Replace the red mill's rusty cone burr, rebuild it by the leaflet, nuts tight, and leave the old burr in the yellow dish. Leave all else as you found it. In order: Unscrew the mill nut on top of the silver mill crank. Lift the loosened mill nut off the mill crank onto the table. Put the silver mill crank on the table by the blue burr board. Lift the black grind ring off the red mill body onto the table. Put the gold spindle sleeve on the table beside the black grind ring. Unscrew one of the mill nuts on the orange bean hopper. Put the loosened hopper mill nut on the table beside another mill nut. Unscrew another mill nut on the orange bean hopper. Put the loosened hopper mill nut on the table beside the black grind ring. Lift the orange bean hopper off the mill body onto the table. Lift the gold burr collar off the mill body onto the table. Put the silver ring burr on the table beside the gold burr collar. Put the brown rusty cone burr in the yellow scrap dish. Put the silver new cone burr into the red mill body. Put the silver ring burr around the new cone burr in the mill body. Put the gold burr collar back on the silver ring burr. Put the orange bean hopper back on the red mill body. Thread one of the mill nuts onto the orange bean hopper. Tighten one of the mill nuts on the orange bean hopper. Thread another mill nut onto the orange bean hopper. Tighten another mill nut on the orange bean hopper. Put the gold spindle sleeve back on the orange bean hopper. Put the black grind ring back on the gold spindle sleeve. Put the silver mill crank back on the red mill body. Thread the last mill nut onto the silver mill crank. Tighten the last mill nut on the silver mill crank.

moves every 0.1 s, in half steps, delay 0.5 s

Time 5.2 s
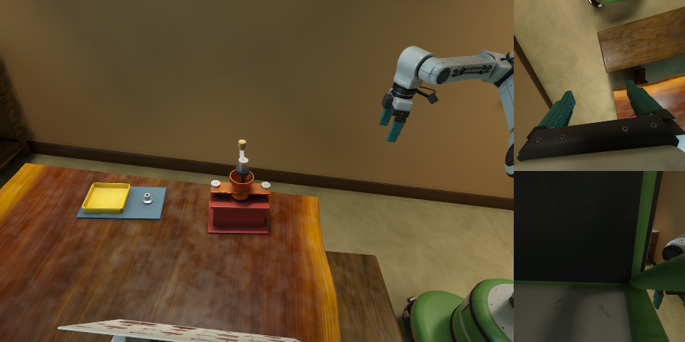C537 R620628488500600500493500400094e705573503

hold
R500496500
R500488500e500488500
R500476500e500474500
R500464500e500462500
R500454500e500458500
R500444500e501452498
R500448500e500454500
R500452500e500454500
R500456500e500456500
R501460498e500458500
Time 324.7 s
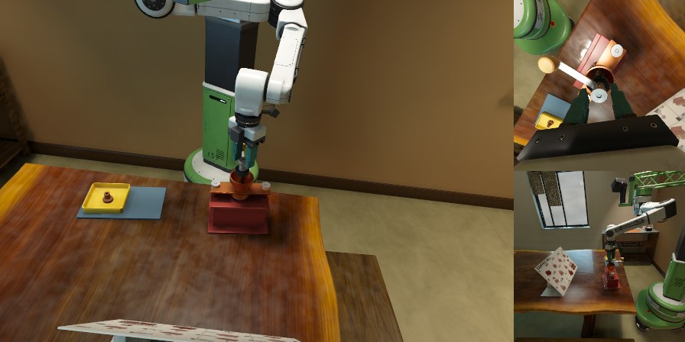C537 R505639444500600500587500450040e525551519

R500498500500384500500
R499498502500384500500e499508502
R499500502500384500500
R500500500500384500500
R500502500500386500500e500512504
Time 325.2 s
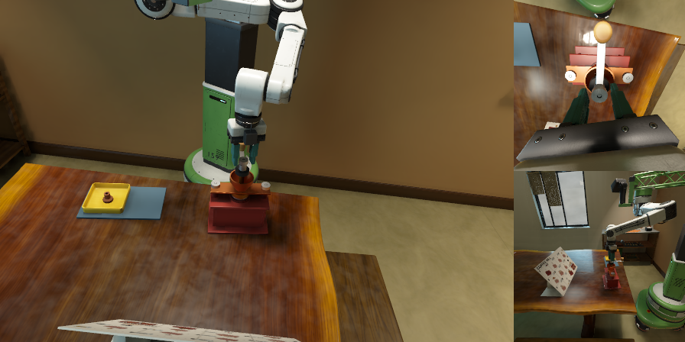C537 R505639444500600500587500549040e525553519

R500498500498386499500
R500498500498392499482
R500500500500424500500e500508504
R500500500500462500500
R500500500500488500500
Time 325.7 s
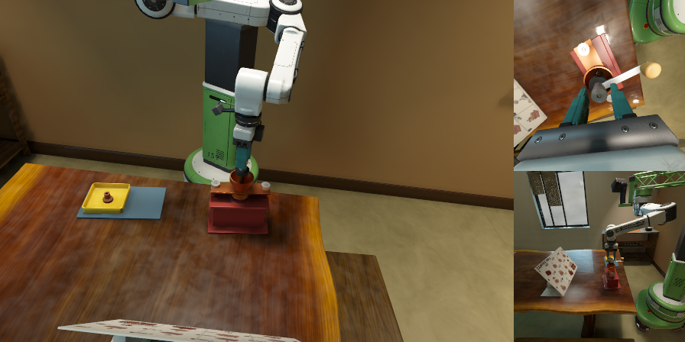C537 R505639444500600501500499600040e525556520

hold
hold
R500500500500500500495
hold
hold
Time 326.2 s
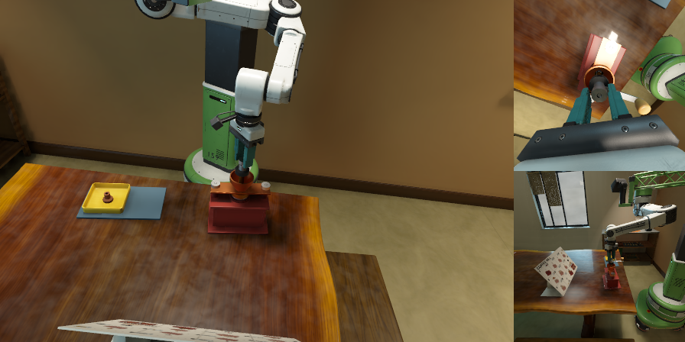C537 R505639444500600500438500579027e525558521

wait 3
R500502500
hold
hold
R500502500500546500500
R500502500500592500500e501486494
R500502500500614500500
R500502500500614500500
R500502500500614500500e500490496
R500502500500616500500
R500502500500616500500
R500502500500614500500e500490496
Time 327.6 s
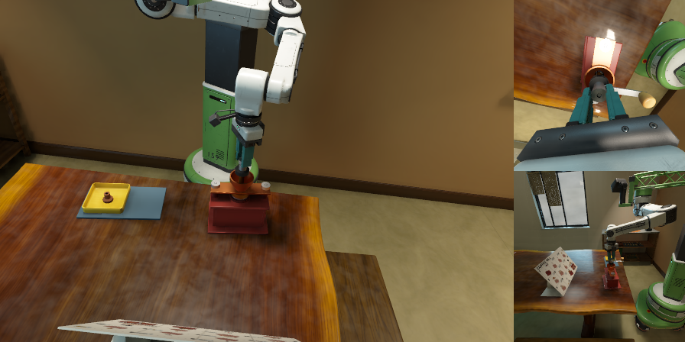C537 R505639444500600500475500597026e525556520

R500502500500614500500
R499502502500614500500
R499502502500614500500e502488497
R499502502500616500500
R500502500500616500500
